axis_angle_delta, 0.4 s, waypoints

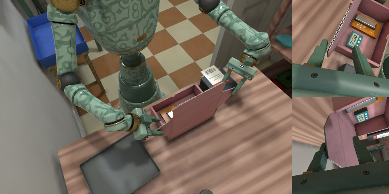R 521 -235 193, 34 63 -70, -88 47 -1, 50. L 592 101 196, 7 -72 -69, -100 -8 -2, 50. Base. Camera 766 -428 930, -45 28 -85, 65 76 -9

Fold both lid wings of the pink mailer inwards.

right position: 0.0 0.0 0.1; gripper: 3.8
left position: -0.1 0.0 0.0; rotation: -0.10 0.99 0.05 0.2; gripper: 3.8
base: 0.0 0.0 0.0
